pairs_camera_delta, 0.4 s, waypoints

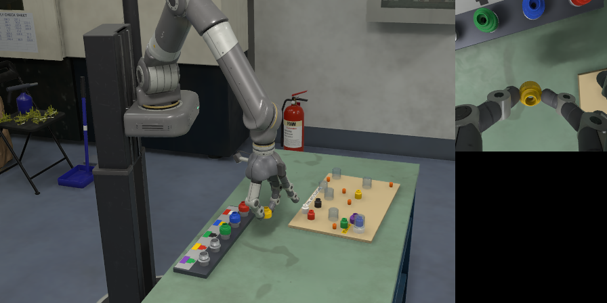R 108 161 1724, 6 92 40, 65 -34 68, 26, tips 0 -27 175, 30 94 176, 0 23 178, -30 101 175. Base. Camera 1718, -3 -93 -37

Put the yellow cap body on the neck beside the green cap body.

position x=-129 y=+25 z=-47 rotation rx=+0.5 ry=+3.3 rz=+1.6 grip=-15 thumb thumb_x=+0 thumb_y=+14 thumb_z=-4 index index_x=+0 index_y=+0 index_z=+0 middle middle_x=+0 middle_y=-21 middle_z=-8 ring ring_x=+0 ring_y=+6 ring_z=-5 | base forward=+0 left=+0 turn_left=+0.0
